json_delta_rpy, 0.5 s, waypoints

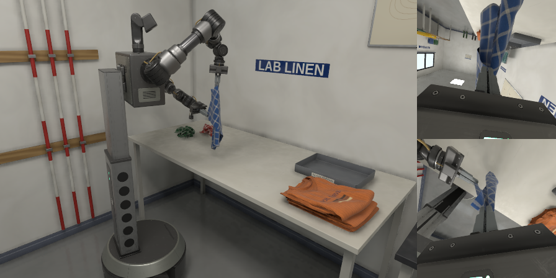R 501 -91 477, -12 -4 -99, 88 -47 -9, 2. L 462 -39 283, 21 -94 -26, 98 22 0, 2. Base. Camera -388 -1642 736, 45 83 -32, 88 -47 1

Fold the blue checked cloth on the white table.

{"right": {"position": {"x": -0.4, "y": -0.7, "z": 0.0}, "rotation": {"roll": -0.1, "pitch": -0.8, "yaw": -2.1}, "grip": 0.00}, "left": {"position": {"x": 0.5, "y": 4.2, "z": 0.2}, "rotation": {"roll": 0.8, "pitch": 0.2, "yaw": -0.8}, "grip": 0.00}}
